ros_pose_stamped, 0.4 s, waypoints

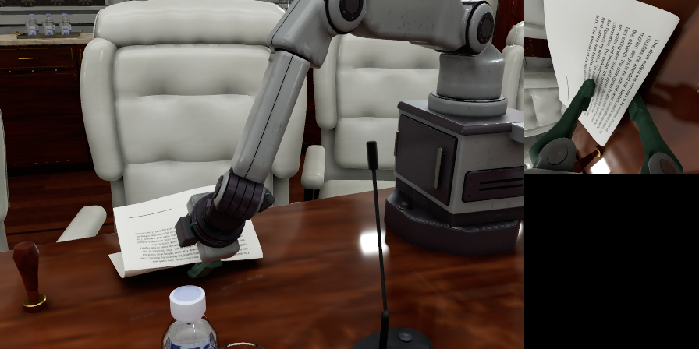R 472 52 43, 18 -73 -66, -14 65 -75, 52. Camera 537 728 399, -23 -91 -34, -97 24 0
pose: {position: {x: 0.4719, y: 0.0522, z: 0.0434}, orientation: {x: -0.099, y: 0.906, z: -0.407, w: 0.054}}
gripper: {position: 0.0517}

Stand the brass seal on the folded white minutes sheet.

pose: {position: {x: 0.4673, y: 0.0733, z: 0.0435}, orientation: {x: -0.104, y: 0.950, z: -0.291, w: 0.041}}
gripper: {position: 0.0547}
